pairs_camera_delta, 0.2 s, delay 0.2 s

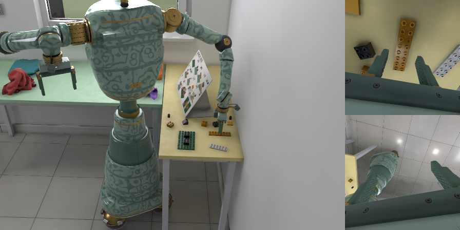R -449 -103 1373, -2 83 56, -91 22 -35, 110. L 273 73 1992, -3 82 57, -9 57 -82, 55. Base. Camera 1233, 2 -82 -57

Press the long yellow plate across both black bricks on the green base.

R: position x=+0 y=+0 z=+0 | L: position x=+1 y=+3 z=+3 rotation rx=+0.1 ry=-1.6 rz=-1.3 | base forward=+0 left=+0 turn_left=+0.0
